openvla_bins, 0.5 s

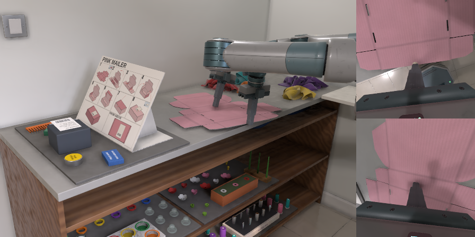R 186 -70 1685, -25 97 5, 85 19 50, 0. L 309 13 1459, -5 92 40, 88 -15 45, 0. Base. Camera 1381, 2 -94 -35

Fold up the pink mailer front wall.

128 128 128 128 128 128 0 127 110 123 160 123 144 0 128 128 128
